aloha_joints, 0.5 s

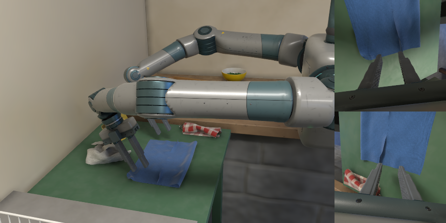R joints 95 18 -117 63 -57 90 -52, 642 -158 62, -44 0 -90, 90 0 -44, 40. L joints 94 15 -115 61 -57 91 -50, 642 128 62, -44 0 -90, -90 0 44, 40. Torso joints 745. Base. Camera 241 1066 694, 27 -88 -39, -96 -28 -4
[1.644, 0.262, -2.009, 1.063, -0.993, 1.590, -0.878, 0.31, 1.663, 0.308, -2.045, 1.091, -0.987, 1.577, -0.911, 0.31, 0.745, 0.000, 0.000, 0.000]

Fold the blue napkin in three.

[1.755, 0.355, -2.036, 1.348, -1.230, 1.277, -0.687, 0.31, 1.772, 0.401, -2.068, 1.363, -1.224, 1.262, -0.728, 0.31, 0.745, 0.000, 0.000, 0.000]
